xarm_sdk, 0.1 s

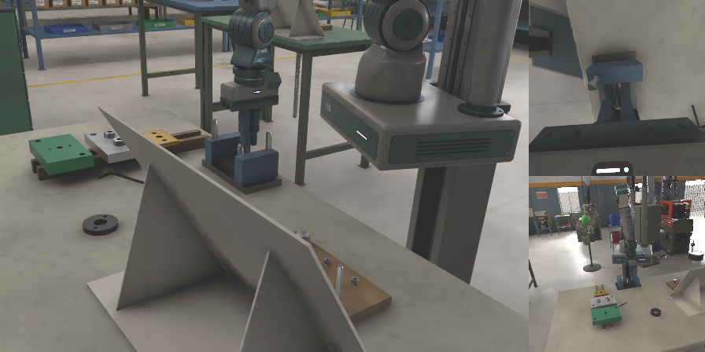R 388 57 910, 1 0 -100, 93 36 0, 9. Base. Camera 621 1087 1294, -23 -89 -40, -97 24 3
arm.set_servo_cartesian([388.4, 57.2, 910.5, 179.7, 0.2, 111.2])
arm.set_gripper_position(68)
base.move(0.0, 0.0, 0.0)

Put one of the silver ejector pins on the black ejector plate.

arm.set_servo_cartesian([388.4, 57.2, 903.4, 179.8, 0.2, 111.2])
arm.set_gripper_position(0)
base.move(-0.1, 0.0, 0.0)
